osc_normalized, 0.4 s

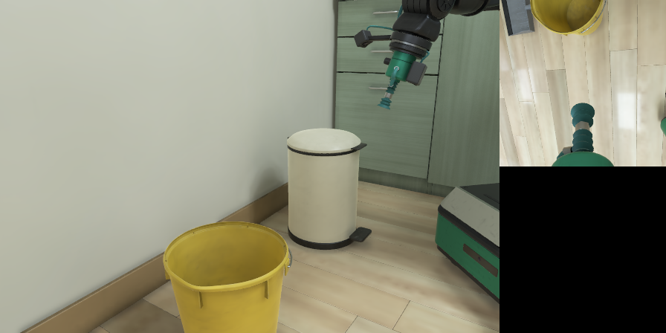R 666 177 585, 34 0 -94, -58 -79 -21, 40. Camera 996 875 729, -11 -94 -32, -99 13 -4

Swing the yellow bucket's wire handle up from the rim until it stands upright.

[0.320, -0.390, -0.264, 0.048, -0.305, 0.012, -1.00]
